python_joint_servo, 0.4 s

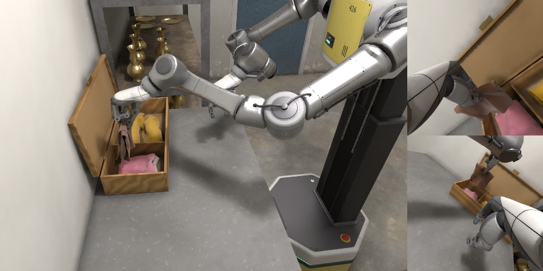R joints 51 25 -72 121 14 -92 84, 544 49 153, 7 8 -99, 98 17 9, 22, tips 14 24 134, 16 77 136, 7 47 80, -11 43 72. L joints 58 27 -47 71 15 -64 48, 870 165 216, 26 13 -96, -96 3 -26, 0, tips 17 -40 135, 18 -55 136, 7 -48 68, -11 -47 60. Torso joints 789. Base. Camera 710 925 742, -9 -78 -61, -99 12 0
right.servo_j([0.882, 0.444, -1.259, 2.106, 0.243, -1.613, 1.470])
right.gripper.move(0.022)
right.move_thumb(0.014, 0.024, 0.134)
right.move_index(0.016, 0.077, 0.136)
right.move_middle(0.007, 0.047, 0.080)
right.move_ring(-0.011, 0.043, 0.072)
left.servo_j([1.007, 0.468, -0.817, 1.245, 0.269, -1.121, 0.843])
left.gripper.move(0.000)
left.move_thumb(0.017, -0.040, 0.135)
left.move_index(0.018, -0.055, 0.136)
left.move_middle(0.007, -0.048, 0.068)
left.move_ring(-0.011, -0.047, 0.060)
torso.move(0.789)
base.move(0.000, 0.000, 0.000)

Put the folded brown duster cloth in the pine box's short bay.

right.move_thumb(0.015, 0.024, 0.134)
right.move_middle(0.007, 0.046, 0.080)
right.move_ring(-0.011, 0.044, 0.071)
left.servo_j([1.003, 0.398, -0.840, 1.043, 0.139, -0.911, 0.912])
left.move_thumb(0.020, -0.065, 0.125)
left.move_index(0.023, -0.032, 0.125)
left.move_ring(-0.011, -0.046, 0.060)
